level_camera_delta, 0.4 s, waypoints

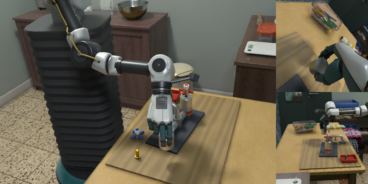R 52 571 693, 0 100 0, -11 0 -99, 41, tips 15 18 124, 24 73 125, 7 74 125, -10 41 58, -21 39 53. Base. Camera 682, -3 50 87, 100 7 0

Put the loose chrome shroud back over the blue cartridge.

R507431571501506501485t501515497i499492499m500492497r499502498l500501499 B500500500
